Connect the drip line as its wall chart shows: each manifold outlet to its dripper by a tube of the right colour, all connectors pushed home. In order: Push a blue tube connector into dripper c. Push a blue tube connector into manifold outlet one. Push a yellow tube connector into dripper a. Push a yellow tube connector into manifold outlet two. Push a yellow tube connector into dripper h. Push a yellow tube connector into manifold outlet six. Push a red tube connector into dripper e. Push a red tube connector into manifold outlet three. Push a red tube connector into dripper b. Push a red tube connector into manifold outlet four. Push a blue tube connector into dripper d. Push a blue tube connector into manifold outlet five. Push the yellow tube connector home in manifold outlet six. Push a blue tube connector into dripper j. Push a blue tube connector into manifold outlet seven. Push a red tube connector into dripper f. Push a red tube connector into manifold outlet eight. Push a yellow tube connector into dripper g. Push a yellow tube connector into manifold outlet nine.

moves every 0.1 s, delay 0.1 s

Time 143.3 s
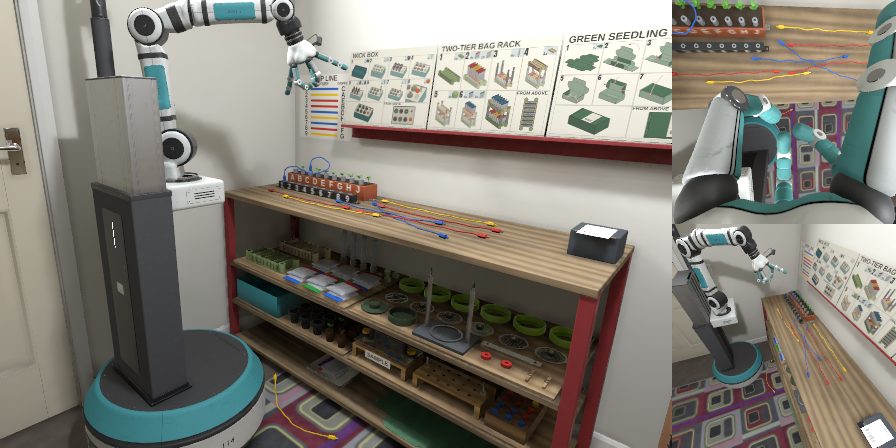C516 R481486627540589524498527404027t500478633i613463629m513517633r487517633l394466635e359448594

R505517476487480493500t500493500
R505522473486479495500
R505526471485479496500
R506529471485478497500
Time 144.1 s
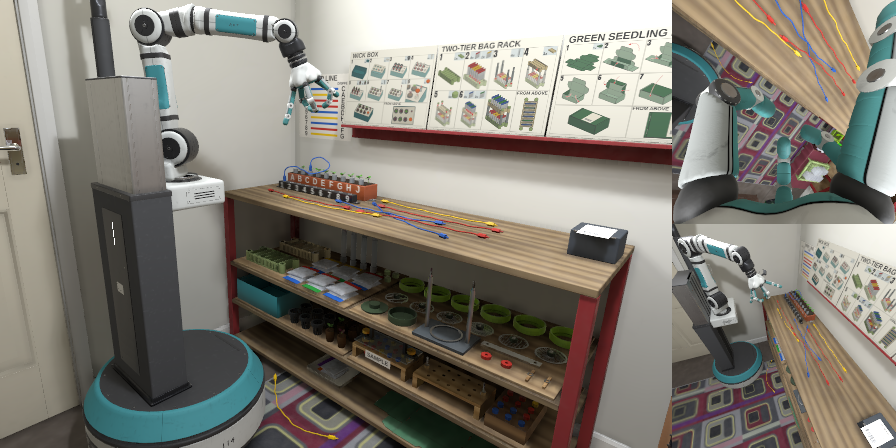C516 R485508604537592511560485421041t500471633i613463629m517523633r483523633l394466635e362447597

R506536470487477502500
R505536471488476503500
R505536471489476503500
R506536472489476504500
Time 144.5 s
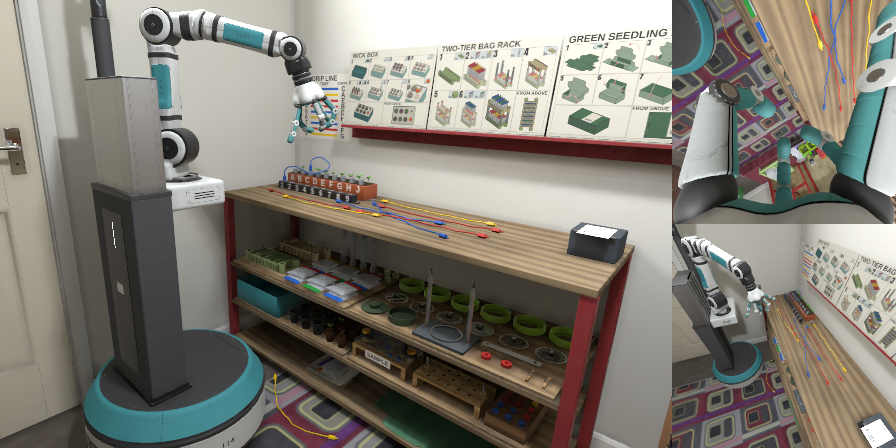C516 R486523591530595506584477452042t500471633i613463629m517523633r483523633l394466635e370447596

R506536472490476504500
R505536473491475505500
R505536473492475505500
R505536474493475505500
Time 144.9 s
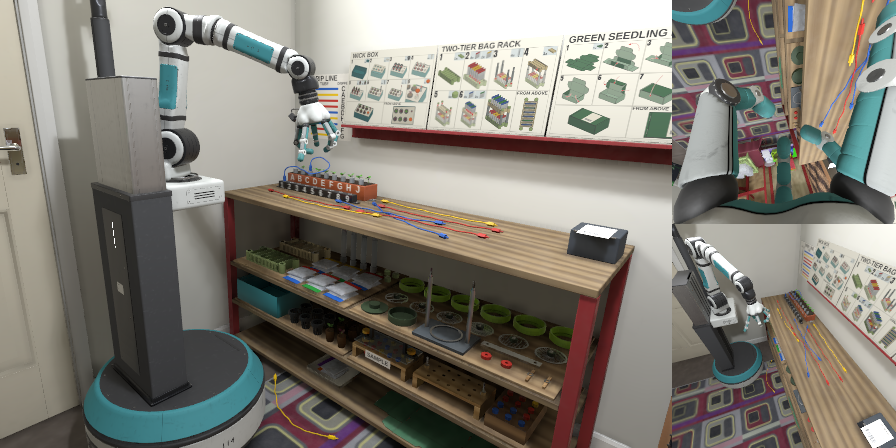C516 R488539580521598503597479490042t500471633i613463629m517523633r483523633l394466635e382447594

R505535475494475505500
R505535476494474505500
R505534477495474505500
R504534479496474505500
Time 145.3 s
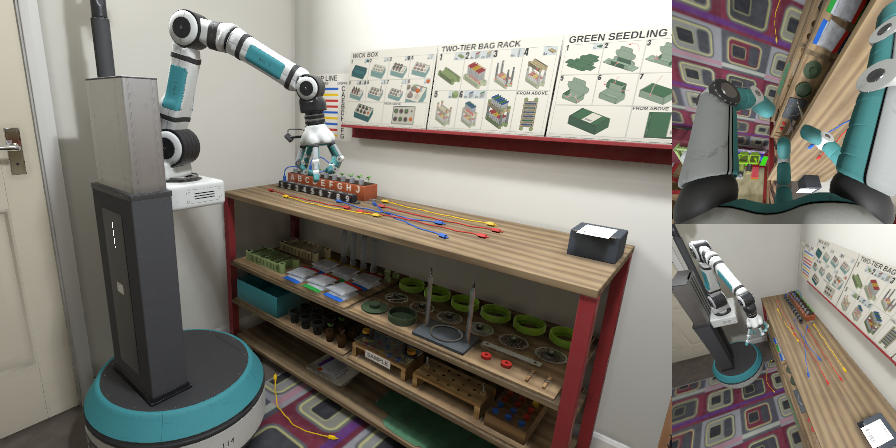C516 R490554570512599501595488529042t500471633i613463629m517523633r483523633l394466635e395450590

R504533480496474504500
R504532481497474504500
R503530483498474504500
R503529485498474504500
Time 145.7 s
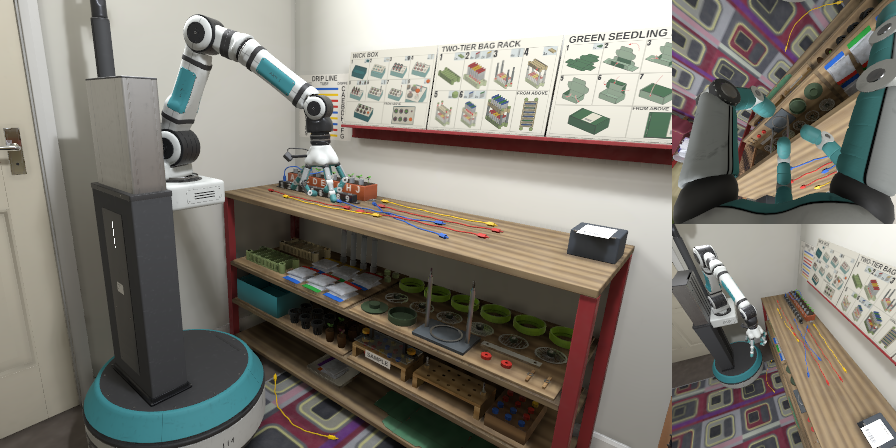C516 R491568562505600501576496564042t500471633i613463629m517523633r483523633l394466635e406454585

R503525489499475503500
R502522492499477503500
R501516494499483502500
R501510496500489501500
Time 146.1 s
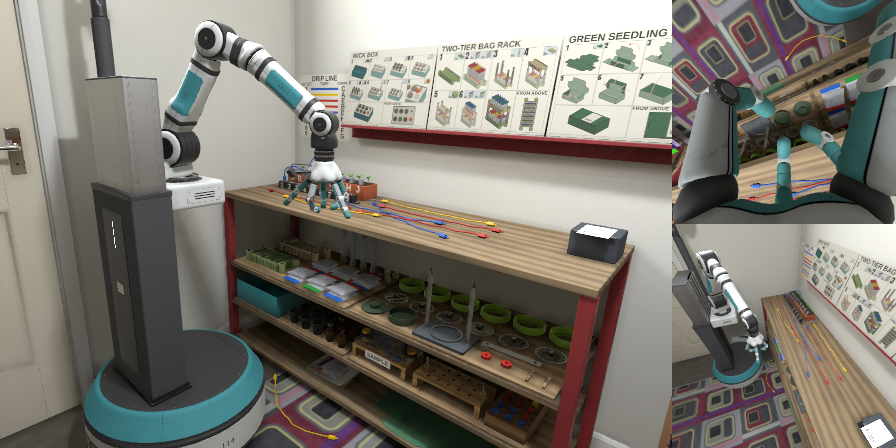C516 R491577559500600500551500586042t500471633i613463629m517523633r483523633l394466635e413458582

R500505498500495500500
hold
R500501499500500500500
hold
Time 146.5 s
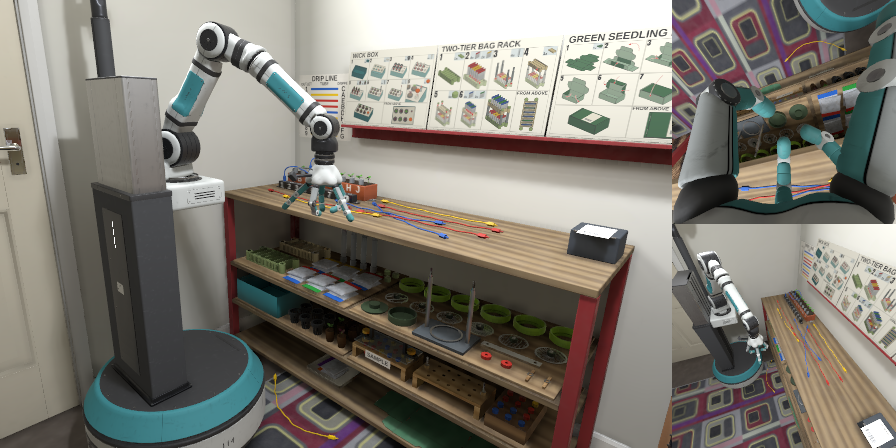C516 R491578558500600500547500588042t500471633i613463629m517523633r483523633l394466635e414458582

hold
R500503498
R500506499e493501504
R501510499e493505505
R501513499e493509505
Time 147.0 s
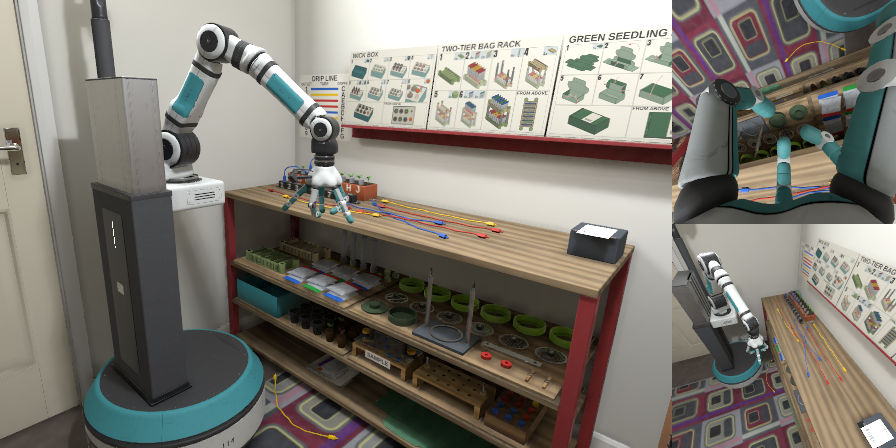C516 R491580558500600500547500588042t500471633i613463629m517523633r483523633l394466635e414461582

R500516498e493511504
R500520498e493514504
R500523499e494516504
R501526499e495517504
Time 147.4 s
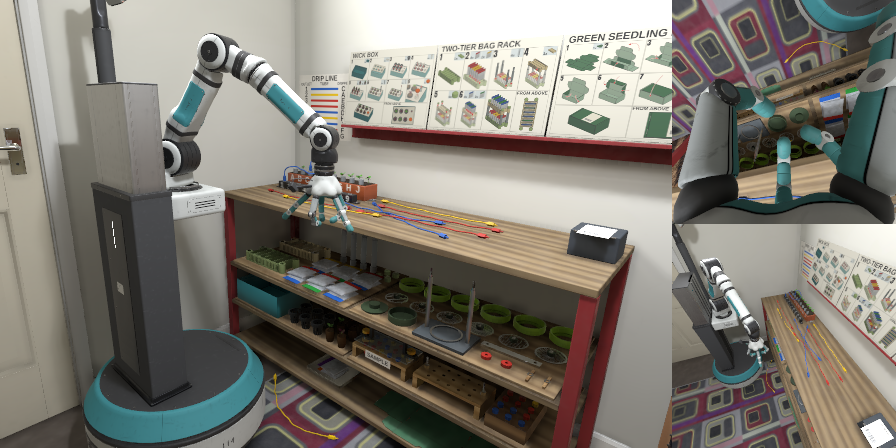C516 R491588558500600500547500588042t500471633i613463629m517523633r483523633l394466635e414468582

R501526499e495517504
R501524499e494517504
R500521499e493516504
R500520499e493516504
